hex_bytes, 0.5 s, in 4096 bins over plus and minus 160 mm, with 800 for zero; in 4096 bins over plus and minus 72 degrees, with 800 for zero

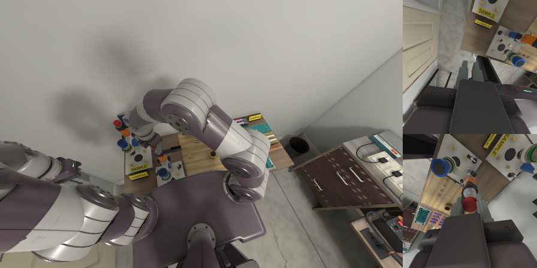R -220 587 282, 0 100 0, -87 1 48, 32. L -436 509 110, 0 100 1, 91 0 41, 13. Base. Camera 926, 0 86 52, 100 0 0

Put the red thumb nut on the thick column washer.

80D7F98368017FC800FFF809800802800800800DD4800800800
